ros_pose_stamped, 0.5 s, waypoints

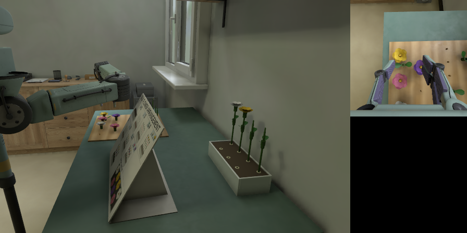R 448 656 116, 1 46 -89, 100 -3 0, 66. Base. Camera 565 -708 465, 20 93 -31, 98 -21 2
pose: {position: {x: 0.4478, y: 0.6561, z: 0.1163}, orientation: {x: -0.697, y: -0.676, z: -0.170, w: 0.168}}
gripper: {position: 0.0657}
base: {forward: 0.0000, left: 0.0000, turn_left: 0.000}

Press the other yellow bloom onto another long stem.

pose: {position: {x: 0.4165, y: 0.6946, z: 0.0886}, orientation: {x: -0.697, y: -0.675, z: -0.173, w: 0.169}}
base: {forward: 0.0000, left: 0.0002, turn_left: 0.000}
